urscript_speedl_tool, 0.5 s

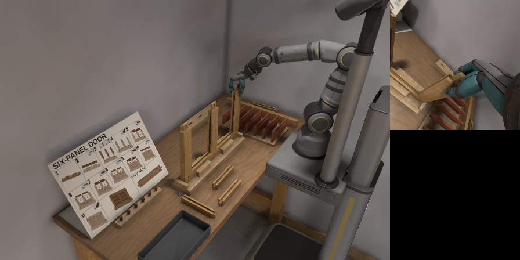R 182 705 1327, -1 100 -2, -83 0 56, 17, tips 13 23 105, 18 53 106, 3 53 105. Base. Camera 979, 0 56 83, 100 0 0

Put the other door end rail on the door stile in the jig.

speedl(in_tool([0.000, 0.000, -0.018, 0.00, 0.00, 0.00]), a=5)
rq_move(198)
set_thumb([-0.002, -0.029, 0.007])
set_index([0.000, 0.017, 0.006])
set_middle([0.001, 0.012, 0.004])
set_base([0.000, 0.000, 0.000])
